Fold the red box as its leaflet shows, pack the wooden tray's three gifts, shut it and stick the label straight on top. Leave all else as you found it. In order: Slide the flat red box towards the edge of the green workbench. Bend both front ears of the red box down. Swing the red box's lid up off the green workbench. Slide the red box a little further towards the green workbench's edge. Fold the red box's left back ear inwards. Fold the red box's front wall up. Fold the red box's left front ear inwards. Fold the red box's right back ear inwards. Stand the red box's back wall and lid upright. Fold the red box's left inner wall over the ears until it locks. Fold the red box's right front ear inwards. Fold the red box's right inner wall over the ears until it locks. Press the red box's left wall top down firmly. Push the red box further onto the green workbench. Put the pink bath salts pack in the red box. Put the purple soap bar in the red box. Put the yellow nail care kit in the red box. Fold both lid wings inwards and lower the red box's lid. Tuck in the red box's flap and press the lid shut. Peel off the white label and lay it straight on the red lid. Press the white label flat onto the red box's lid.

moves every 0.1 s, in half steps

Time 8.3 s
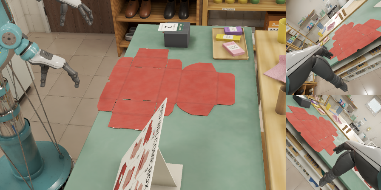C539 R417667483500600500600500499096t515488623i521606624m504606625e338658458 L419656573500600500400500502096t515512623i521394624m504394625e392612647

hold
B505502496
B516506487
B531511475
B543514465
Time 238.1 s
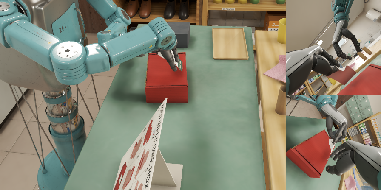C539 R515668504528596503504495600031t515524624i521570626m504570625e442623444 L507666526582557490444582512000t515460624i525455624m504450625e458673606

L497502500510496500500
L494506499517492500500e504496482
L494510499
L497512500
L498514501
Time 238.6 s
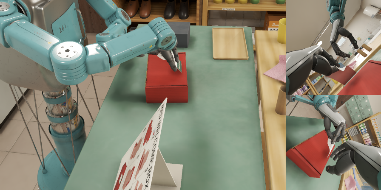C539 R515668504528596503504495600031t515524624i521570626m504570625e442623444 L506668526582557497444581516000t515460624i525455624m504450625e458672604

L500514500
L500510500
hold
hold
hold
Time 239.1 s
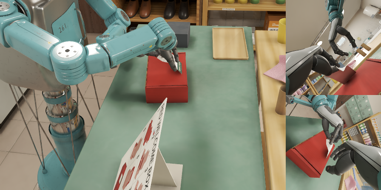C539 R515668504528596503504495600031t515524624i521570626m504570625e442623444 L506670526582557497444581516000t515460624i525455624m504450625e458673604

R507502492 L488514501
R515506486501502502500 L476528501
R514512489 L473536501
R509516498 L477538500
R502520516 L481540502
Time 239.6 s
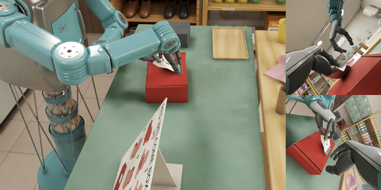C539 R518670503527596504505495600031t515524624i521570626m504570625e443624445 L501676526582557497444581516000t515460624i525455624m504450625e454676605

R499522528 L486538501e490506503
R500514523 L493526500
R500504510
L500506500t508487495i494512494m500506498
Lt508486494i494514493m500506497
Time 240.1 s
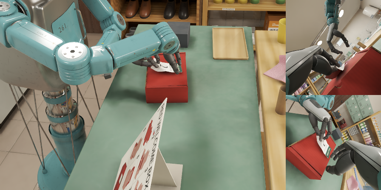C539 R517673507528596504505495600031t515524624i521570626m504570625e444626447 L499681526582557497444581516000t515458623i524454624m504450625e452676605

Lt509484493i495515492m500507497
L502504503i497515493m501506497
L502504506496500501500t512483493i498514493
L502502509494500502500
L502502509494498502500
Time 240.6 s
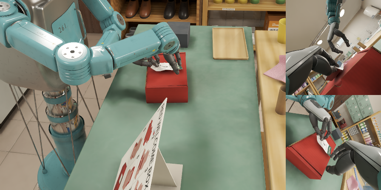C539 R517673507528596504505495600031t515524624i521570626m504570625e444626447 L499682527582557495444581514000t513458623i521453624m505451625e452677606

L503502508496498501500
L501502504497500500500
hold
hold
hold
